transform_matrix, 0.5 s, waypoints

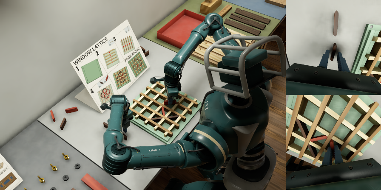R 342 -35 63, 0 0 -100, 70 -72 0, 9. L 426 235 38, 0 0 -100, -13 -99 0, 26. Base. Camera -140 805 1161, 41 -53 -74, -80 -60 -1
right matrix: 0.716 0.698 0.003 0.342 0.698 -0.716 0.000 -0.035 0.002 0.002 -1.000 0.063; gripper: 0.009
left matrix: 0.991 -0.132 0.001 0.426 -0.132 -0.991 0.001 0.235 0.001 -0.001 -1.000 0.038; gripper: 0.026
base: 0.000 0.000 0.000

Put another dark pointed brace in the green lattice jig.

right matrix: 0.715 0.699 0.004 0.342 0.699 -0.715 0.001 -0.035 0.003 0.002 -1.000 0.036; gripper: 0.000
left matrix: 0.991 -0.132 0.002 0.425 -0.132 -0.991 0.001 0.234 0.002 -0.001 -1.000 0.024; gripper: 0.000
